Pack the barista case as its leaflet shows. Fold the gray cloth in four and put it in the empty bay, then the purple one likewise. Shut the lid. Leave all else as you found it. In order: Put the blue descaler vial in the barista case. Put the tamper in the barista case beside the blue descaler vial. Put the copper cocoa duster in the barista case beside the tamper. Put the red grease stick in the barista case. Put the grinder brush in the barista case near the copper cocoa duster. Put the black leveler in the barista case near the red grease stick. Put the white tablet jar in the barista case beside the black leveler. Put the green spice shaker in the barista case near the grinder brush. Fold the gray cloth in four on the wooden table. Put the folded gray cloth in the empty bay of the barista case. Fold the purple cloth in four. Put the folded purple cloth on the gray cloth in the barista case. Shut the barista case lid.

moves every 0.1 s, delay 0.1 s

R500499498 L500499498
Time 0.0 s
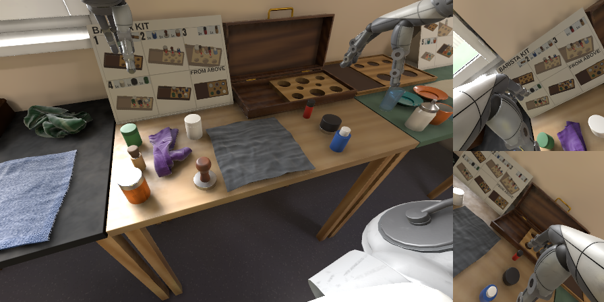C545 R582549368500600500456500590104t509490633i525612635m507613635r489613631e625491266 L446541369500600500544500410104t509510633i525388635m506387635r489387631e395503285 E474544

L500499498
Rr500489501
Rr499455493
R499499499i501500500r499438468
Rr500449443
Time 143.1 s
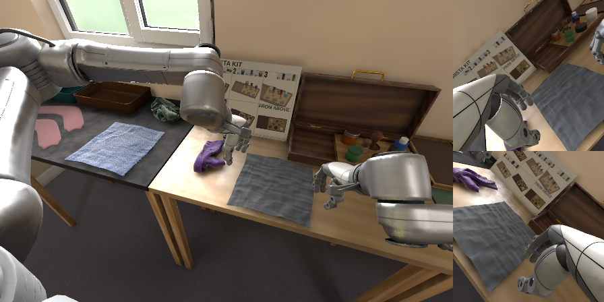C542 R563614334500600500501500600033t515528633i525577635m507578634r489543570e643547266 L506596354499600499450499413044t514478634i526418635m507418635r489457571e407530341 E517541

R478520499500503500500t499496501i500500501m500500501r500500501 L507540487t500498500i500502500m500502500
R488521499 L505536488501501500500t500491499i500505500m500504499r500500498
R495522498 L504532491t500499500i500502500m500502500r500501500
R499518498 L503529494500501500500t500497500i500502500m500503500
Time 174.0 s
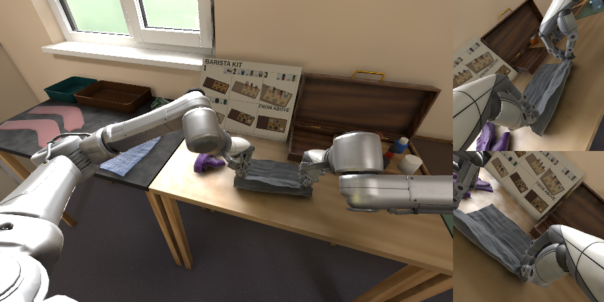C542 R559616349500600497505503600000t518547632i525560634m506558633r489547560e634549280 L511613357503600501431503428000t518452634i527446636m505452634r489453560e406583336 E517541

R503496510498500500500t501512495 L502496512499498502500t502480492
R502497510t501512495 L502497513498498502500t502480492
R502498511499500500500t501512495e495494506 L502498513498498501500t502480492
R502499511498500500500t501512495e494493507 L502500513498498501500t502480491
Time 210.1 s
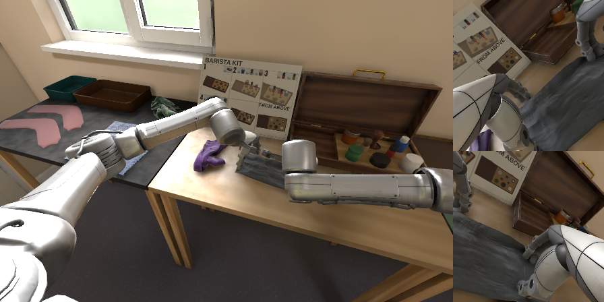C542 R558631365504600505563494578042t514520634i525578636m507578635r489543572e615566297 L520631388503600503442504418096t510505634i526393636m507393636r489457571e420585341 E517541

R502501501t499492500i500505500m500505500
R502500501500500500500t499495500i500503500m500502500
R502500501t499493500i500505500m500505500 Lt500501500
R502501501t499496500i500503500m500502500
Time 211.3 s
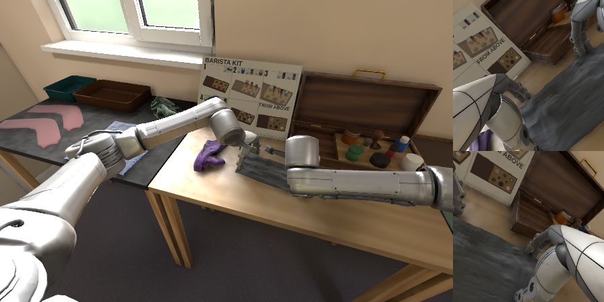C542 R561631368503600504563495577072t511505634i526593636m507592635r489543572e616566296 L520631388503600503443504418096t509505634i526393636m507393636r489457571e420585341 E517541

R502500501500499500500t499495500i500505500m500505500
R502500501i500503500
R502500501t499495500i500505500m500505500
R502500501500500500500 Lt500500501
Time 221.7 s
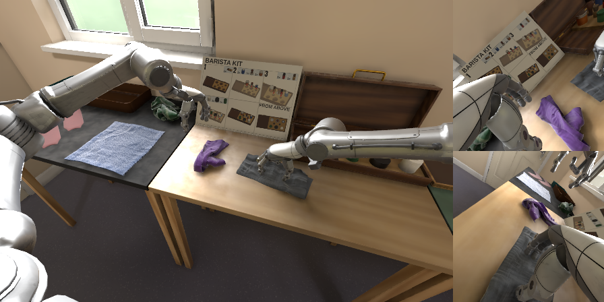C542 R540631370498600501412498547059t512513634i526588635m507588635r489544572e616543298 L474594394500600500443500417069t512492634i525406636m507407636r489457572e387561330 E517541

R500500498t501503500i500496500m500496500
Rt500503500i500499500m500499500
R501500498501500501500t501510499i499496500m500496500r500500499
Rt500502500i500497500m500498500r500500501
Rt501503500i500496500m500496500r500500501
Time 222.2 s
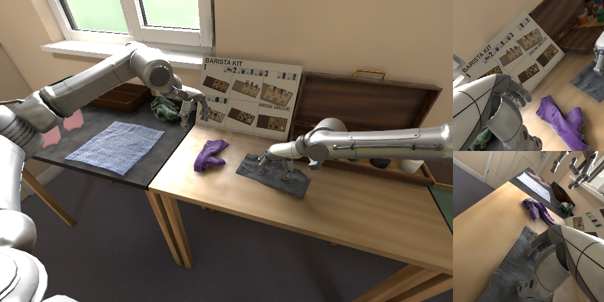C542 R540631370498600502412497547046t514520634i525583635m507583635r489544570e616543298 L474594394500600500443500418069t512492634i525406636m507407636r489457572e387561330 E517541

Rt500504500m500498500r499500500
Rt501511498i500495499m500495499r500500497
R500500498500500501500t500501500i500498500m500498500r500500501
Rt500501501i500497501m500496501r500500501
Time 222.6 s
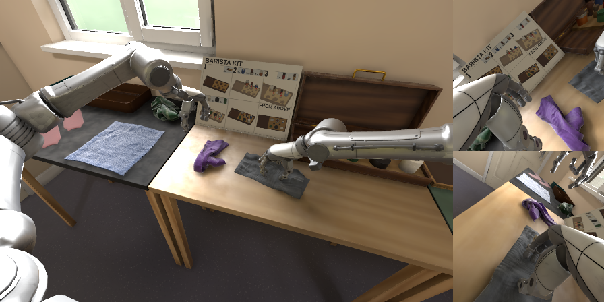C542 R540631370497600502412497547035t515527633i525578635m507579634r489544569e616543298 L474594394500600500443500418069t512492634i525406636m507407636r489457572e387561330 E517541

Rt500501500i500499500m500499500r500500501
Rt500510499i500495499m500496499r500500497
Rt500500501i500497500m500498500r500500501
R500499499501500501500t500501501i500497501m500497501r500500501
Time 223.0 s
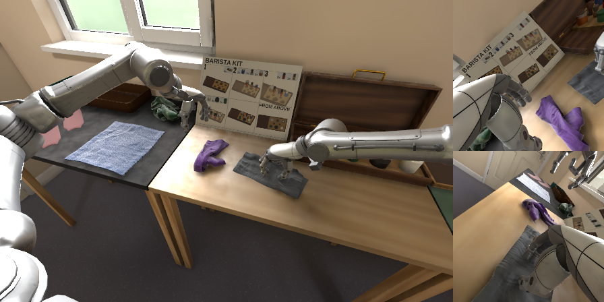C542 R540631370497600502412496547028t515530633i525574635m507575634r489543569e616544298 L474594394500600500443500417069t512492634i525406636m507407636r489457572e387561330 E517541

Rt499497501i500500501m500500501
Rt500506499i500497499m500497499r500500499
Rt500501500i500497500m500498500r500500501
R501500499500500501500t501503500i500495500m500496500r500500501
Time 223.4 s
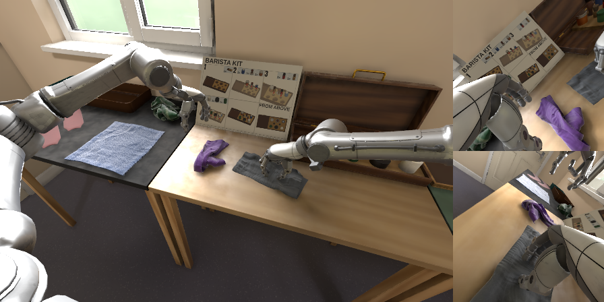C542 R540631370496600502412495547025t515531634i525572635m507573635r489543571e617544298 L474594394500600500443500417069t512492634i525406636m507407636r489457572e387561330 E517541

Rm500496500
R501500498501501501500t500503500i500496500m500495500
Rt499500500i500499500m500499500
R500500498501500501500t500507498i500496499m500498499r500500498
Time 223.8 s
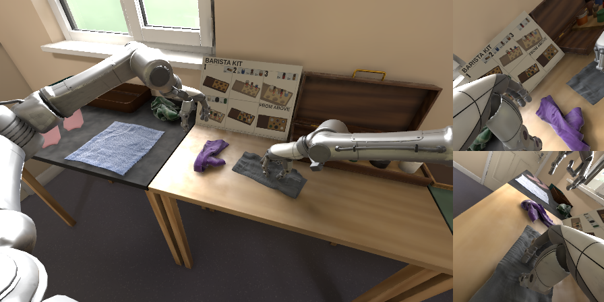C542 R540631370495600503412494547018t516533634i525567636m507568635r489543572e617544297 L474594394500600500443500418069t512492634i525406636m507407636r489457572e387561330 E517541

Rt500500501i500498500m500499500r500500499
Rt500502501i500498500m500496501
Rt500498500i500501500m500501500r500500501
Rt501509497i499494498m500496498r500500499
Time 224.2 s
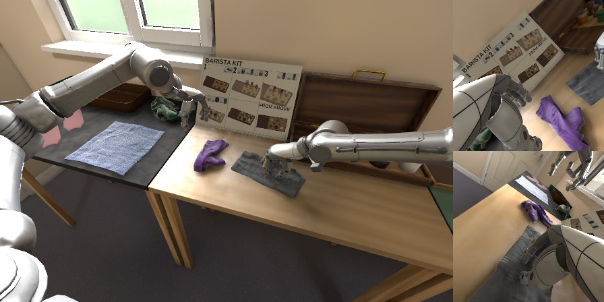C542 R540631370494600503412493547013t516536634i525565635m507566635r489543571e617544297 L474594394500600500443500418069t512492634i525406636m507407636r489457572e387561330 E517541

R501500499t500501500i500499500m500498500r500500501
Rt500505499i500498500m500497500r500500499
Rt500511497i499496499m500495498r500500497
Rt502519493i498491497m499491496
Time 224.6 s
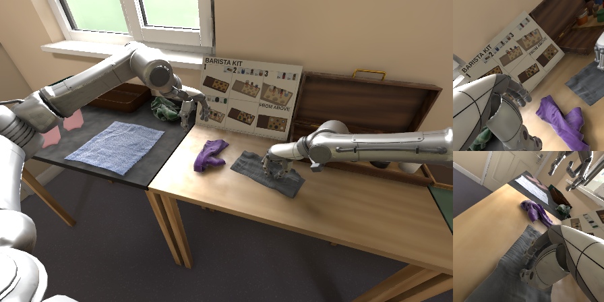C542 R540631370494600503412493547005t517541633i525562635m507563634r489543570e617544297 L474594394500600500443500417069t512492634i525406636m507407636r489457572e387561330 E517541

Rt501514494r500500497
Rt498491504i501502502m500503503r500500503
R500498498t498495502i501500500m501504502r500500503
Rt498491503i501502501m501504503r500500503
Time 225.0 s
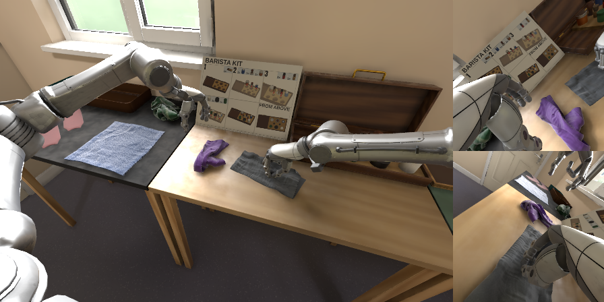C542 R540631370494600503412493547000t518545632i525560635m506559634r489543569e617544297 L474594394500600500443500418069t512492634i525406636m507407636r489457572e387561330 E517541

Rt500499501i501498500m500498501
R501498499i500497501m500497501r500500501
Rt500503501i500495500m500495500
R500498498t500503501i500494500m500495500
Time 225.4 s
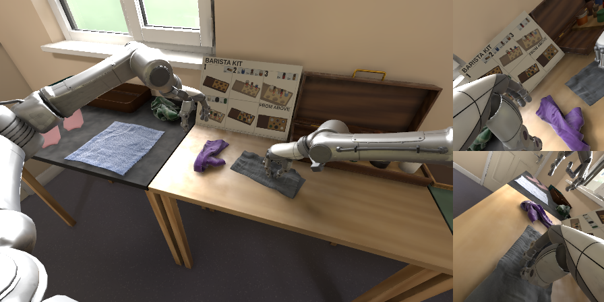C542 R540631370494600503412493547000t517542634i526558636m507558635r489543571e618544297 L474594394500600500443500417069t512492634i525406636m507407636r489457572e387561330 E517541

Rt501504500i500494499m500495500
Rt501506500i500495499m500495500
Rt500503499i499499499m500500499
Ri499502500m500501499
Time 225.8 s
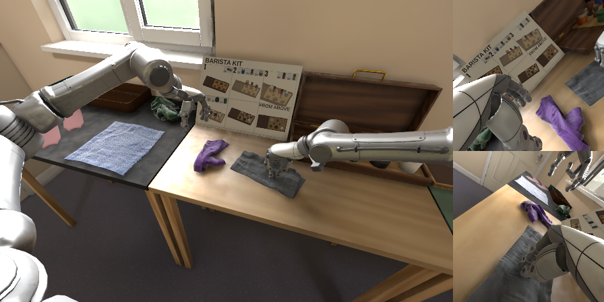C542 R540631370494600503412493547000t517544636i527553636m507553636r489543571e618544297 L474594394500600500443500418069t512492634i525406636m507407636r489457572e387561330 E517541

Rt502517494i497491497m499493496r500500497
Rt503524491i496486495m499488495
Rt503525490i496485494m499488494r500500497
Rt500499500i499501500m500503501r500500497
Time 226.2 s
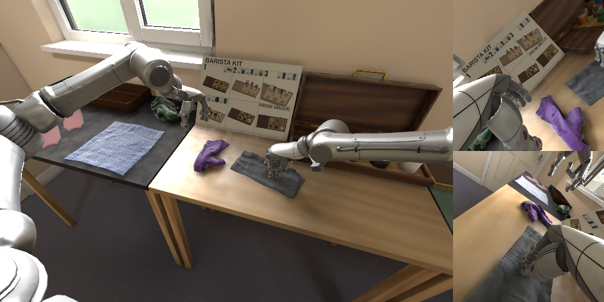C542 R540631370494600503412493547000t518547635i526554636m508552635r489543569e618544297 L474594394500600500443500417069t512492634i525406636m507407636r489457572e387561330 E517541

Ri499502500m498504501r500501499
Rt500499499i499502500r500500501
Rt500501499i500499499r500500503
Rt501503498i499497499m500500499
